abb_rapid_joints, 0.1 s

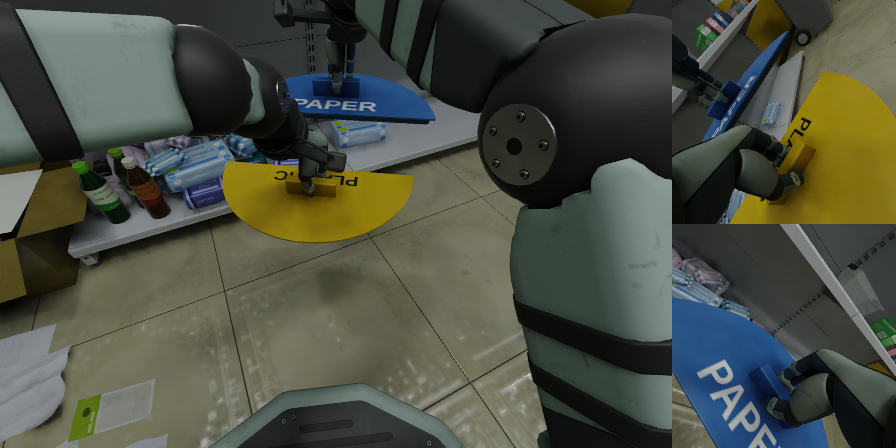R joints 147 -12 14 53 17 -54 4, 638 -61 573, 3 2 -100, 100 -4 3, 11, tips 13 25 104, 17 50 106, 4 48 105, -10 45 102. L joints 156 9 51 102 36 -24 -14, 482 -9 487, 0 0 -100, -91 42 1, 12, tips 13 -26 104, 18 -52 105, 3 -49 105, -11 -47 102. Torso joints 52. Base. Head -6 48. Camera 131 -8 784, 66 -7 -74, -10 -99 0
T_ROB_R: MoveAbsJ [146.5,-12.0,13.8,52.7,16.7,-53.8,4.5], vmax, fine, tool0;
T_ROB_R: g_MoveTo 11.5;
T_ROB_R: Set_thumb [12.9,24.6,104.3];
T_ROB_R: Set_index [17.2,49.7,105.7];
T_ROB_R: Set_middle [3.6,47.7,105.4];
T_ROB_R: Set_ring [-10.4,44.9,102.1];
T_ROB_L: MoveAbsJ [156.1,9.0,51.2,101.6,35.7,-23.8,-13.8], vmax, fine, tool0;
T_ROB_L: g_MoveTo 11.7;
T_ROB_L: Set_thumb [13.0,-26.5,104.5];
T_ROB_L: Set_index [17.6,-52.3,104.7];
T_ROB_L: Set_middle [2.9,-49.2,105.2];
T_ROB_L: Set_ring [-10.5,-46.7,102.4];
Set_torso [52.1];
Set_base [0.0,0.0,0.0];
Set_head [-5.9,47.9];

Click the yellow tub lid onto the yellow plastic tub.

T_ROB_R: MoveAbsJ [146.5,-12.0,13.8,52.6,16.7,-53.8,4.5], vmax, fine, tool0;
T_ROB_R: g_MoveTo 0.0;
T_ROB_R: Set_thumb [12.6,37.4,100.4];
T_ROB_R: Set_index [16.9,41.7,102.5];
T_ROB_R: Set_middle [3.1,44.1,103.4];
T_ROB_R: Set_ring [-10.5,41.5,100.7];
T_ROB_L: MoveAbsJ [156.2,9.1,51.2,101.6,35.7,-23.8,-13.8], vmax, fine, tool0;
T_ROB_L: g_MoveTo 0.0;
T_ROB_L: Set_thumb [12.2,-37.5,101.2];
T_ROB_L: Set_index [17.5,-47.7,103.4];
T_ROB_L: Set_middle [3.4,-44.2,103.3];
T_ROB_L: Set_ring [-9.9,-45.7,101.6];
Set_base [-1.0,-0.1,3.1];
Set_head [-6.0,47.9];
